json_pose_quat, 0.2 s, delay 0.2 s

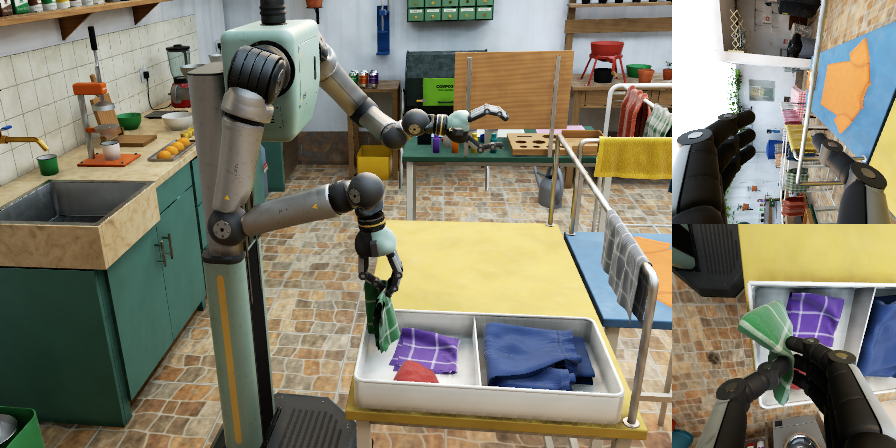R 358 -317 185, 14 1 -99, 98 11 15, 0, tips 0 -3 141, 23 11 147, 0 14 147, -23 12 147. L 626 193 421, 100 1 -9, -9 0 -100, 65, tips 0 42 145, 23 -41 147, 0 -41 147, -23 -41 147. Base. Camera 519 -1616 869, -18 91 -37, 98 18 -4
{"right": {"position": [0.358, -0.317, 0.185], "rotation": [0.050, 0.664, 0.744, 0.053], "gripper": 0.000, "thumb": [0.000, -0.003, 0.141], "index": [0.023, 0.011, 0.147], "middle": [0.000, 0.014, 0.147], "ring": [-0.023, 0.012, 0.147]}, "left": {"position": [0.626, 0.193, 0.421], "rotation": [0.479, -0.525, 0.521, -0.473], "gripper": 0.065, "thumb": [0.000, 0.042, 0.145], "index": [0.023, -0.041, 0.147], "middle": [0.000, -0.041, 0.147], "ring": [-0.023, -0.041, 0.147]}, "base": [0.000, 0.000, 0.000]}

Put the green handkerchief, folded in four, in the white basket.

{"right": {"position": [0.362, -0.320, 0.162], "rotation": [0.020, 0.648, 0.761, 0.020], "thumb": [0.000, 0.003, 0.138], "middle": [0.000, 0.008, 0.145]}}
